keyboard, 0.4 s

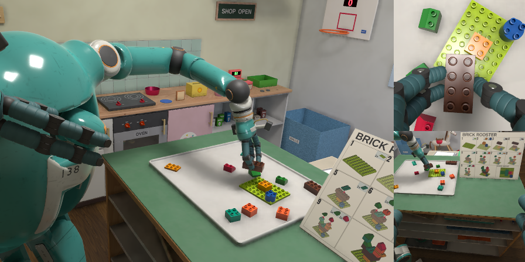R -152 179 424, 69 46 56, 64 -2 -77, 126, tips 0 -75 146, 12 74 147, -12 74 147. L 208 510 1019, 30 95 -9, -37 3 -93, 25, tips 0 22 145, 12 -21 146, -12 -21 146. Base. Camera 591, 2 38 93, 100 -6 0

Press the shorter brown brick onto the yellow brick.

L> d24 f7 s26 e20 x15
